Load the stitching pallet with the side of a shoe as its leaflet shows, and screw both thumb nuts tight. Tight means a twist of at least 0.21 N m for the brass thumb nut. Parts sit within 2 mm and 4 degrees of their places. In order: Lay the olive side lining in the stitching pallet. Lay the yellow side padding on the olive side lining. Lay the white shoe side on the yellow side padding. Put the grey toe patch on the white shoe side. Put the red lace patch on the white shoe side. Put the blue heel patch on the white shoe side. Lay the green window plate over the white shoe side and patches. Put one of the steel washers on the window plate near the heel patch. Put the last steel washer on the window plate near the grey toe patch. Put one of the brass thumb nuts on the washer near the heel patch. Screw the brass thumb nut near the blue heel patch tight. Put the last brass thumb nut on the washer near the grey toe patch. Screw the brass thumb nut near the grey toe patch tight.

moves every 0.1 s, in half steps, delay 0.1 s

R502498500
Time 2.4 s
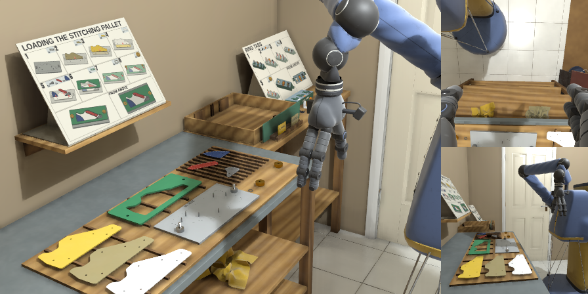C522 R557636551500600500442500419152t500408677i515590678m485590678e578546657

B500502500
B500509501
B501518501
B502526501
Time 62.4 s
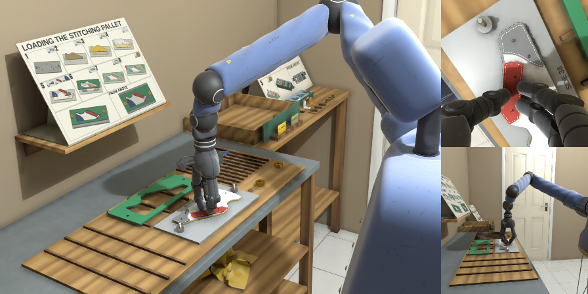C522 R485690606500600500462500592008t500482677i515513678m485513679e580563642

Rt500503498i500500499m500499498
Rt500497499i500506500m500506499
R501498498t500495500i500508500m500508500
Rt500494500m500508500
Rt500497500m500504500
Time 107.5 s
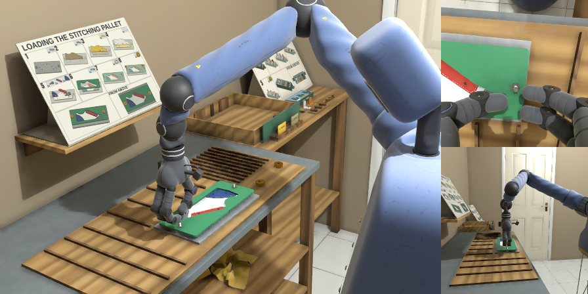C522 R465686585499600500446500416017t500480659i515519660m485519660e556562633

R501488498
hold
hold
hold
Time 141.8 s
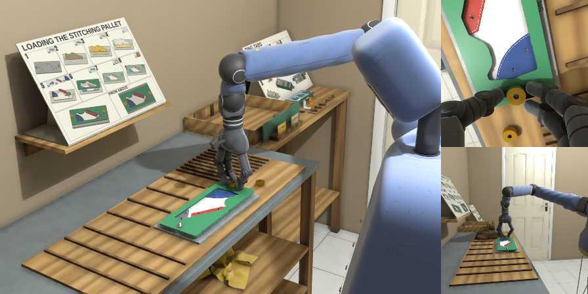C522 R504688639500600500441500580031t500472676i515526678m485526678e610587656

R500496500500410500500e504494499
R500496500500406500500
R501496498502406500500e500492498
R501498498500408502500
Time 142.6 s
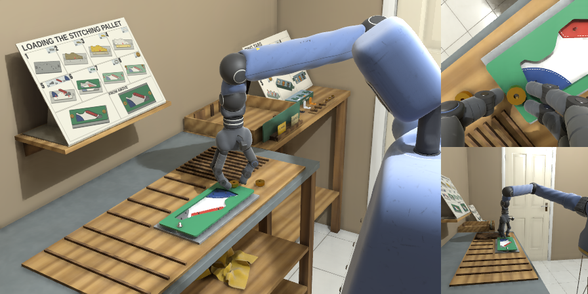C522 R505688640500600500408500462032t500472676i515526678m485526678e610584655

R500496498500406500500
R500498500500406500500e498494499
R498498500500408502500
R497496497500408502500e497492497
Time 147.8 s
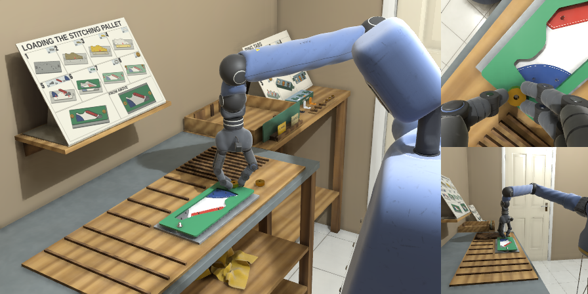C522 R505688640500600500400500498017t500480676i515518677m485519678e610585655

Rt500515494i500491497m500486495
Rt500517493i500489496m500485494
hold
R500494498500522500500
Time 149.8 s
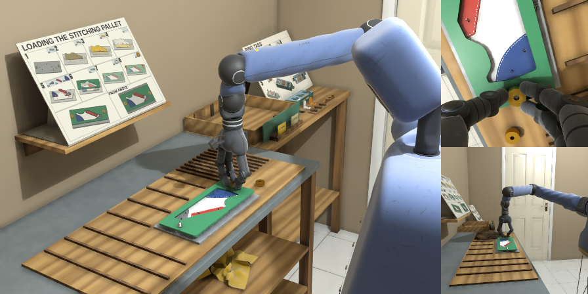C522 R504688639500600500444500583016t500479676i515517677m485520678e610586656

Rt500498500i500502500m500502500
R502494500t500497500i500503500m500503500
Rt500496500i500505500m500504500
Rt500495500i500507500m500504500
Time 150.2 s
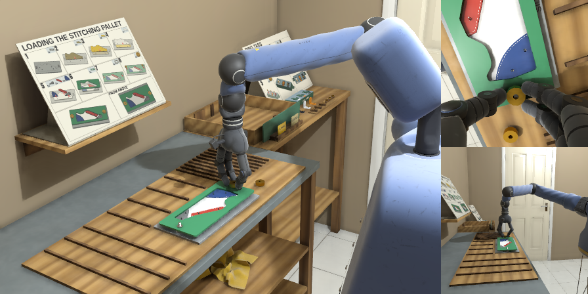C522 R504688639500600500443500582023t500476676i515520677m485523678e610585655

R504484499500498500500i500507501m500503500e505490497
R509466502500492500500m500502500e509464487
R526464514500476500500i500502500e531470490
R549476531502454500500i500500501e553496497
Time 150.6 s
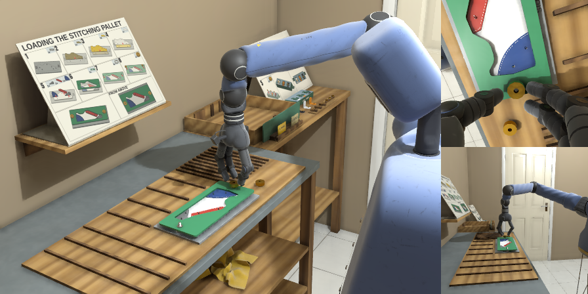C522 R506683640500600500438500579033t500472676i515527678m485526678e611581654

R562496540500442500500e563498497
R562510540500442500500e561498495
R552516534500450500500e551508498
R544520526502458500500i500500499
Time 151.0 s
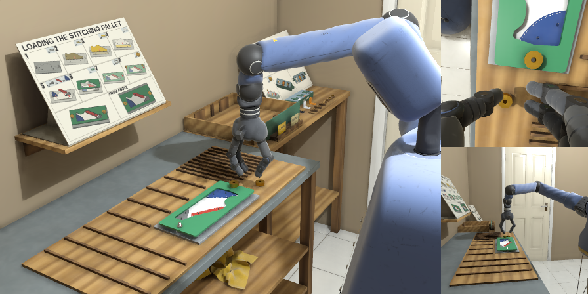C522 R519684649500600500412500547033t500472676i515527679m485527678e624579653

R531516517502470500500
R519508512502482500500
R510504506501490498500
R504498499
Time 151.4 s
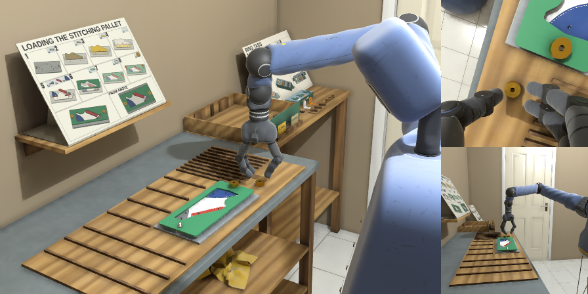C522 R525687654500600500404500528033t500472676i515527678m485527678e631582653

R501496496500500500500
hold
hold
R501504498
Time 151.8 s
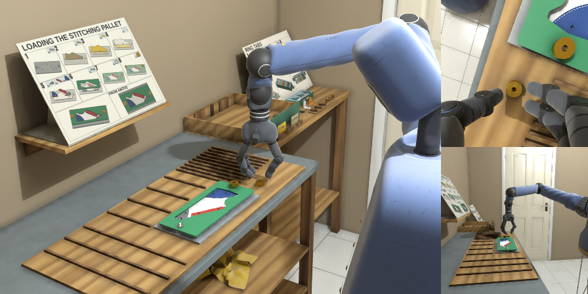C522 R525687653500600500404500527033t500472676i515527678m485527678e632583653

R505516495
R505520495
R503518495
R501514498
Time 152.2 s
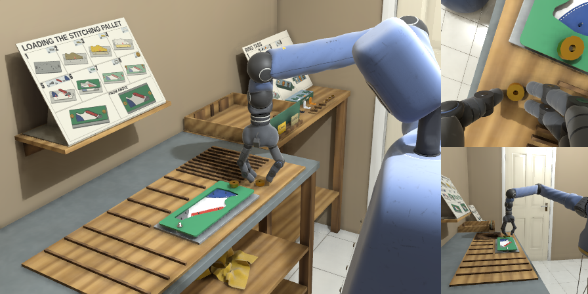C522 R526691653500600500404500527033t500472676i515527678m485527678e632584654

R501512498t500501500i500499500m500499500
R500506498t500504500i500496500m500496500
R500502498
Rt500504500i500496500m500496500
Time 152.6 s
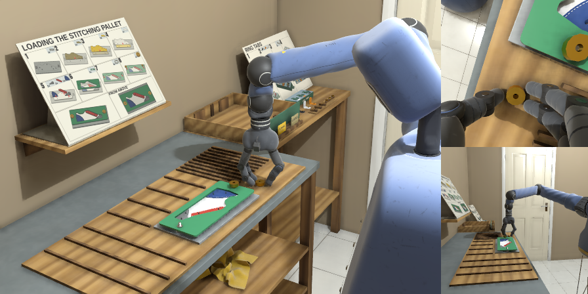C522 R525694653500600500404500527029t500474676i515525678m485525678e632586654

Rt500504500i500496500m500496500
Rt500504500i500496500m500496500
Rt500504500i500496500m500496500
Rt500499500i500501500m500495500
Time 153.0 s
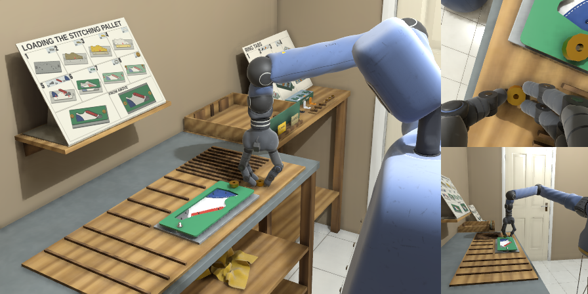C522 R525694653500600500404500527021t500478676i515521678m485520678e632586654

Rt500502499i500498499m500498499
Rt500507497i500495498m500496498
R501486498500498500500t500509497e500492498
R501468496500492500500t500507498
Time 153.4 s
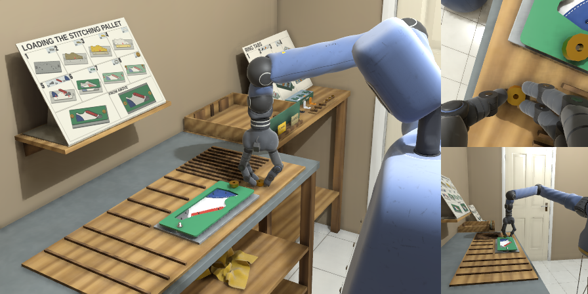C522 R526694653500600500404500527019t500479676i515520677m485519678e632586654

R498450492500478500500t500507498i500495499m500495498
R496440491500460500500m500494498
R485452481500440500500t500508497i500494498m500493498e488474493
R476474469502422500500t500509497i500493498e471472493
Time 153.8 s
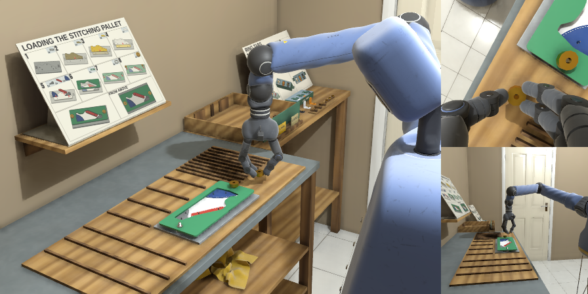C522 R525684652499600500400499504018t500479676i515520678m485519678e632582653

R469490460502412500500t500510496i500492497m500492497e466476496
R469496458500412500500e464480497
R469496458498412500500m500491497e466482496
R469496458500412500500t500510497e466484496
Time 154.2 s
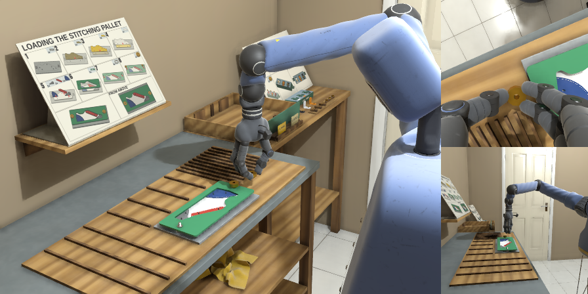C522 R518682644500600500419500442017t500480676i515520677m485519677e625575651

R469496460500414500500e466484496
R469496460500412500500e464482495
R469498458498412500500e466482494
R471498458498412500500e466482494
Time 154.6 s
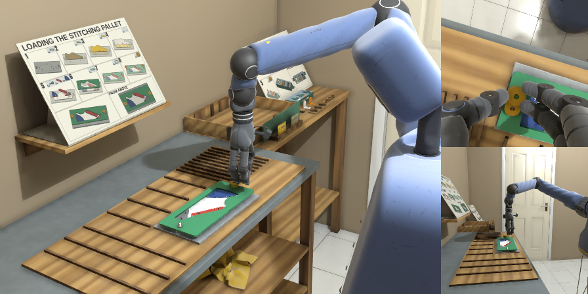C522 R511682635500600500473500404017t500480676i515520677m485519677e616570650

R471496458500412502500e465482492
R469496458500412502500e465482490
R469496460498412500500e463484491
R469496460498412500500e463484491
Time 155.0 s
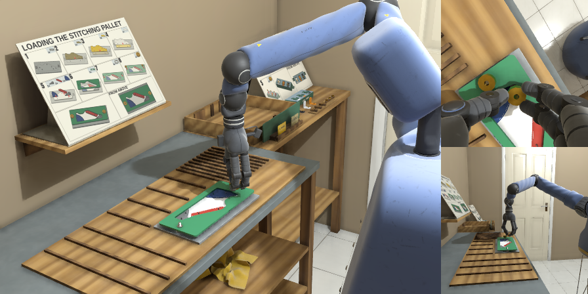C522 R504683626500600500540500408017t500480676i515520677m485519677e607565647

R469496458500412502500
R469496458500412502500e466512502
R469496460498412500500
R469498460498412500500
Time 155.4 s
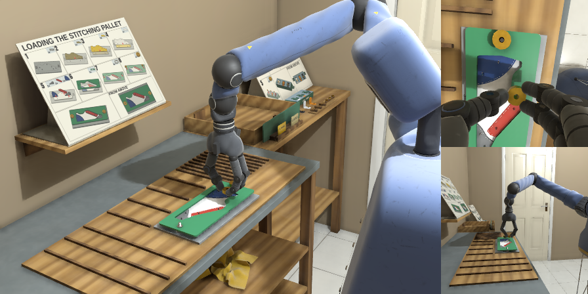C522 R497682618500600500589500454017t500480676i515520677m485519677e598562645

R468494456500412502500
R470496456500412502500e461482483
R469498458498412500500e461496491
R469496460498412500500e461516501
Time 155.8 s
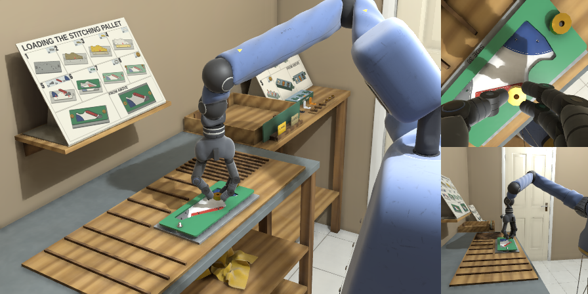C522 R490682609500600500598500520017t500480676i515520677m485519677e589559642

R469498460500412502500
R469498460500412502500
R469496458500412500500
R469496458500412500500e459482477
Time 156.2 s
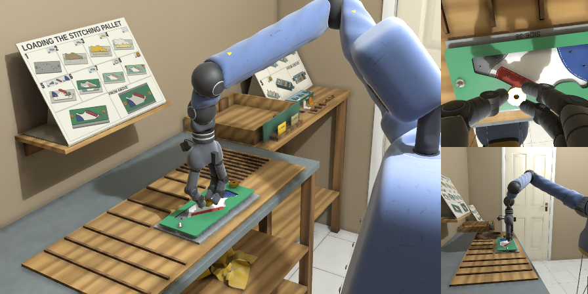C522 R483682600500600500563500577017t500480676i515520677m485519677e579559640

R469496458498414500500e463480476
R469496460499414502500e463482476
R469500458500420502500
R468504456500430500500
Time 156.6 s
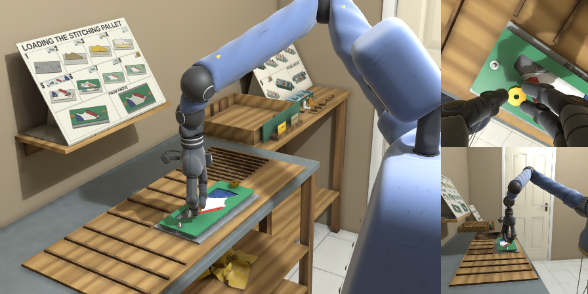C522 R476682592500600500502500600017t500480676i515520677m485519677e570554634

R474506463498450500500
R483504473499470502500
R492500485500484502500
hold
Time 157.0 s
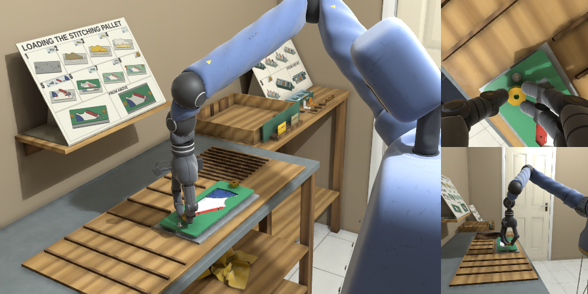C522 R471684585500600500469500595017t500480676i515520677m485519677e562552630

R499496496
hold
hold
R493498498500490500500
R484500494500476500500
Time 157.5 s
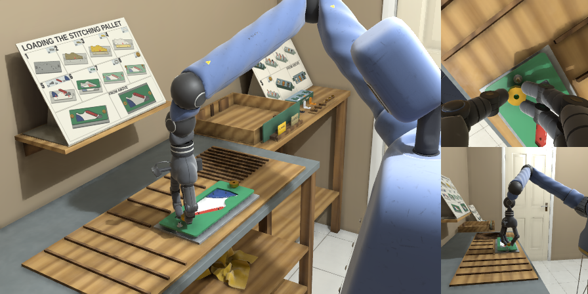C522 R471684585500600500468500595017t500480676i515520677m485519677e561552629

R480500493500470500500
R482500492500472500500e482494486
R488502493500480500500e485496489
R495504497500490500500e491506498
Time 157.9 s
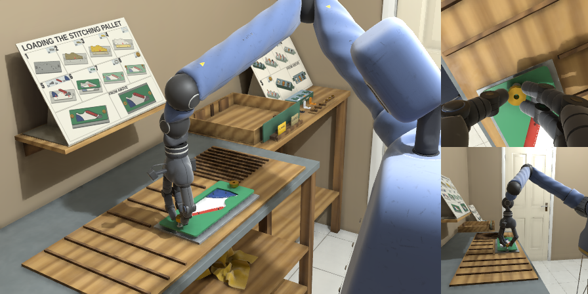C522 R467685584500600500450500586017t500480676i515520677m485519677e557551627

R500506498
R501506498
R500504498
hold
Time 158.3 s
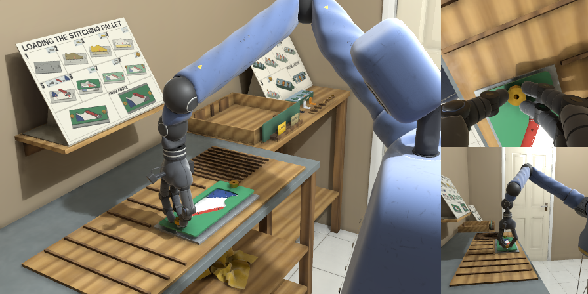C522 R466687584500600499446501584017t500480676i515520677m485519677e556552626

R501498498
hold
hold
R500498498502528500500
R499496496502568500500
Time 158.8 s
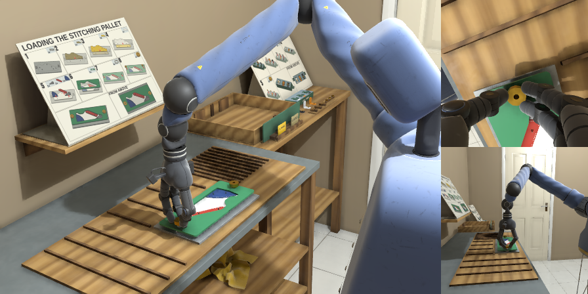C522 R466687584500600500448500586017t500480676i515519677m485519677e556552626

R497496497500590500500t500509497i500494499m500493498
R498496499500596500500e500524516
R498496499500596500500
R498498499500594500500i500495498
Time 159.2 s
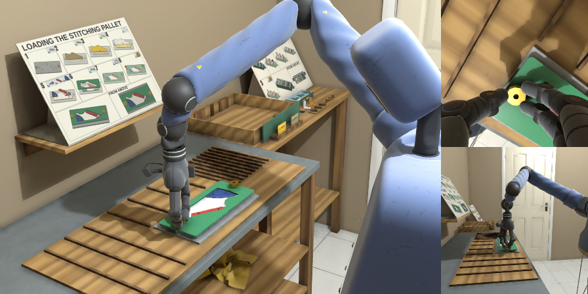C522 R466687584500600500513500599017t500479676i515519678m485519678e556556629

R498498499500596500500t500508497m500494498e497524513
R498498499502596500500
R498498500502596500500t500507497i500496499
R498498500500594500500e499524513
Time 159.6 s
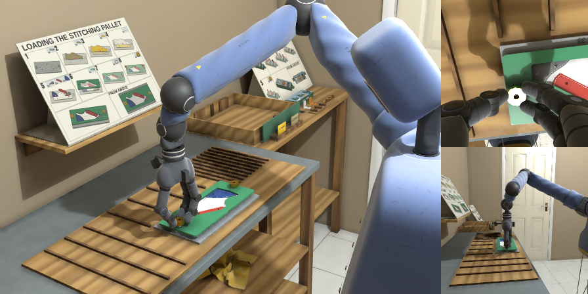C522 R465687584500600500576500565017t500479676i515519677m485519678e555561632

R498498500500596500500
R498498500500594500500
R500498502500594500500t500508497i500494498m500493498e501522512
R500498502500594500500
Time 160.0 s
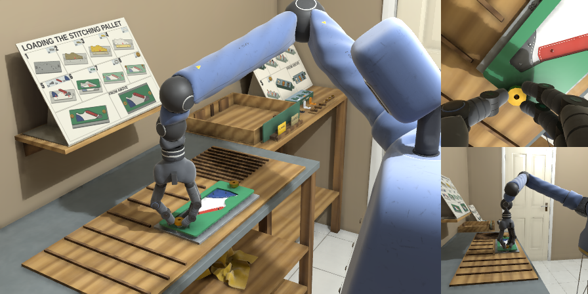C522 R465687584500600499600500497018t500480676i515520678m485520678e555566635

R500498502502596500500
R502498501502596500500e500520510
R502498500500596500500
R502498500500594500500
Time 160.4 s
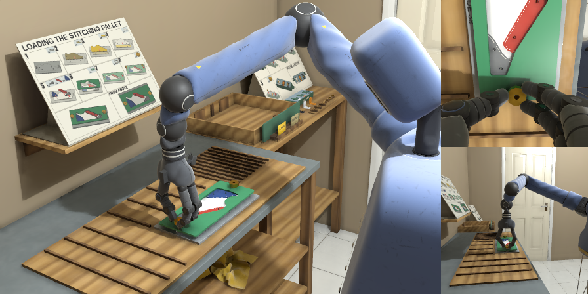C522 R465687585500600500572500431017t500480676i515520678m485520678e556570637

R502498501500596500500e500518508
R502498500500596500500
R504498499500594500500
R504498499500594500500e500520506
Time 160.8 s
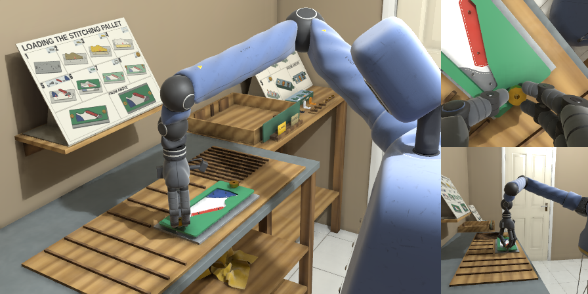C522 R466687585499600500508500400017t500480676i515520678m485520678e556574639

R503498497501596498500
R503498497501596498500
R501498498500592500500e500516506
R501498498500588500500e502496500
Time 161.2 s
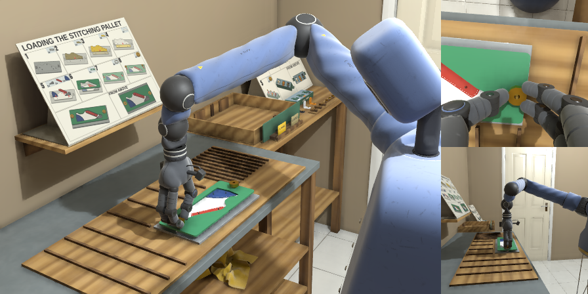C522 R466687585500600500439500421017t500480676i515520678m485520678e556578641

R501498498500590500500e500480492
R501498496500592500500
R501498496502594500500t500506498e499508502
R501498498500594500500t500503499i500498499m500497499
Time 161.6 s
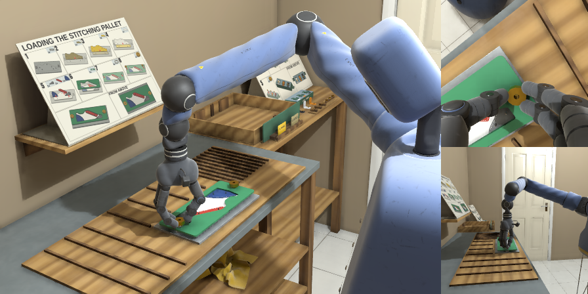C522 R466687584500600500402500478017t500480676i515520678m485519678e556576641

R501498496500594500500t500500499i500501500m500501500
R501498496500580498500t500499500i500502500m500502500e497514505
R500498498500542498500t500498500i500503500m500503500
R501498498502512500500t500496500i500504500m500504500
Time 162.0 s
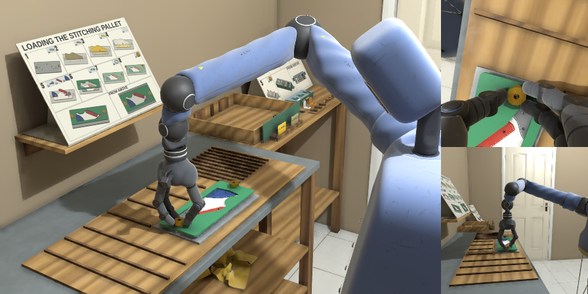C522 R466687584500600500408500540021t500478676i515522678m485521678e556579641

R501498498t500495500i500505500m500505500
Ri500505500m500504500
R500496498500486500500i500502500
R500496498500450500500
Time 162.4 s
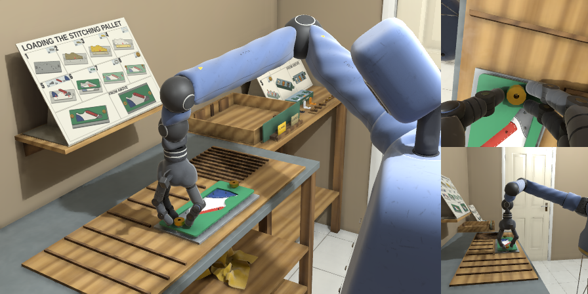C522 R466687584500600500408500540031t500473676i515527678m485526678e555579641

R500496498500420500500e504492499
R500496498500410500500
R500496498500408500500e503488497
R500498500500408500500
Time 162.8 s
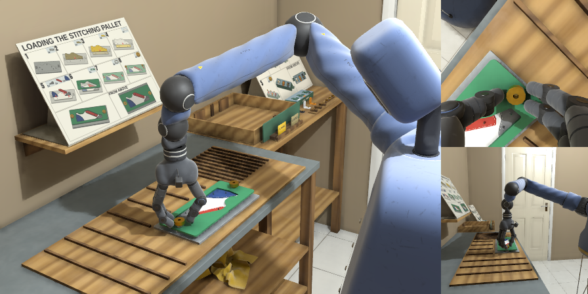C522 R466687584500600500402500482032t500473676i515527678m485526678e556577640

R500498500500408500500e503486497
R500498498500408500500
R500496498500406500500e503486495
R500498498500406500500
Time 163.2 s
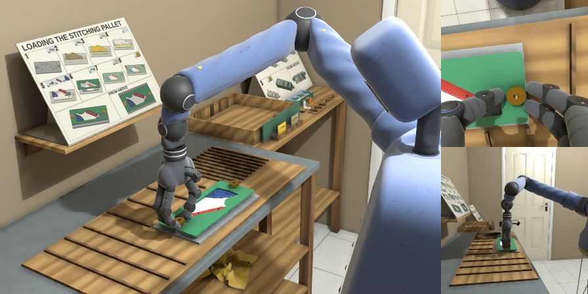C522 R466687585500600500438500422032t500473676i515527678m485526678e556573639

R498496499500406502500e502486493
R498498499500404502500
R500496498500404500500e498484492
R499498496500406500500
